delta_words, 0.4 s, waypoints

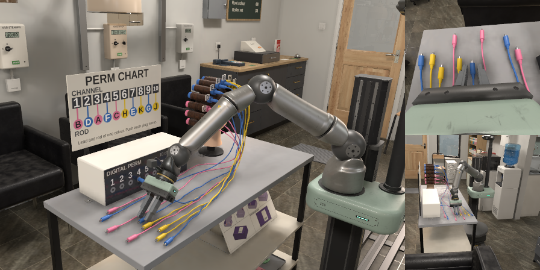R -157 611 1004, -43 71 -56, -80 0 61, 22. Base. Camera 1429, 1 32 95, 100 -4 0

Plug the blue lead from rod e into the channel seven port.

R right 0 close 22 B499500500
